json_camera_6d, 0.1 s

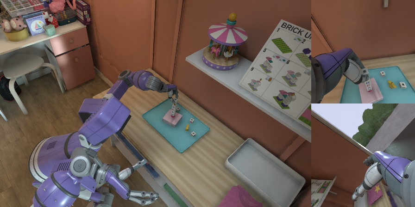R -21 244 716, 94 -18 30, 32 77 -55, 96, tips 15 -12 123, 21 106 124, 4 106 125, -13 107 122. L 120 -25 1347, 32 76 57, -56 63 -53, 10, tips 15 -28 124, 15 -62 125, 7 -45 63, -10 -43 56. Base. Camera 1922, 5 -67 -74
{"right": {"position": [-0.021, 0.244, 0.716], "rotation": [0.137, -0.609, -0.781, 0.323, 0.773, -0.546], "gripper": 0.096, "thumb": [0.015, -0.012, 0.123], "index": [0.021, 0.106, 0.124], "middle": [0.004, 0.106, 0.125], "ring": [-0.013, 0.107, 0.122]}, "left": {"position": [0.120, -0.025, 1.347], "rotation": [0.764, 0.144, -0.628, -0.559, 0.635, -0.534], "gripper": 0.010, "thumb": [0.015, -0.028, 0.124], "index": [0.015, -0.062, 0.125], "middle": [0.007, -0.045, 0.063], "ring": [-0.010, -0.043, 0.056]}, "base": [0.000, 0.000, 0.000]}

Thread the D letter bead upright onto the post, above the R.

{"right": {"position": [-0.021, 0.244, 0.716], "rotation": [0.138, -0.610, -0.781, 0.323, 0.773, -0.547], "gripper": 0.096, "thumb": [0.015, -0.012, 0.123], "index": [0.021, 0.106, 0.124], "middle": [0.004, 0.106, 0.125], "ring": [-0.013, 0.107, 0.122]}, "left": {"position": [0.119, -0.015, 1.360], "rotation": [0.765, 0.145, -0.628, -0.559, 0.635, -0.534], "gripper": 0.000, "thumb": [0.017, -0.048, 0.118], "index": [0.018, -0.043, 0.119], "middle": [0.007, -0.045, 0.063], "ring": [-0.010, -0.042, 0.056]}, "base": [0.000, 0.000, 0.000]}
